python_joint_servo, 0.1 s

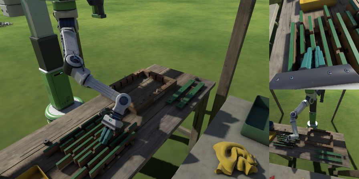R joints 40 69 -114 60 42 -85 -52, 925 -301 61, 1 -72 -69, -100 -1 0, 12. Torso joints 554. Base. Camera 1451 -672 748, -55 65 -53, 77 63 -2
arm.servo_j([0.701, 1.213, -1.989, 1.042, 0.726, -1.491, -0.901])
arm.gripper.move(0.012)
torso.move(0.554)
base.move(0.000, 0.000, 0.000)

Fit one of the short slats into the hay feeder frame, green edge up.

arm.servo_j([0.783, 1.297, -1.982, 1.260, 0.730, -1.572, -0.897])
arm.gripper.move(0.000)
